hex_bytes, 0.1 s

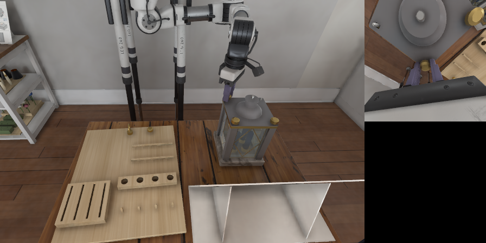R 180 418 609, 0 100 0, -55 0 -84, 25. Base. Camera 646, 2 67 74, 100 -3 0

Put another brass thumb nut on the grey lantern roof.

8008008008027F7AD1FF0800800800
